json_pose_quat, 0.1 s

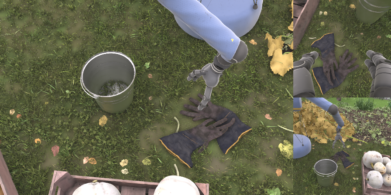R 632 -469 273, -5 -43 -90, -97 23 -5, 146, tips 0 -85 177, 15 84 178, -15 84 178. Camera 1311 -914 1680, -47 13 -87, 38 92 -6
{"arm": {"position": [0.632, -0.469, 0.273], "rotation": [0.157, 0.601, -0.768, 0.155], "gripper": 0.146, "thumb": [0.000, -0.085, 0.177], "index": [0.015, 0.084, 0.178], "middle": [-0.015, 0.084, 0.178]}}

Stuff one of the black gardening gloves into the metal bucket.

{"arm": {"position": [0.666, -0.472, 0.232], "rotation": [0.165, 0.639, -0.732, 0.169]}}
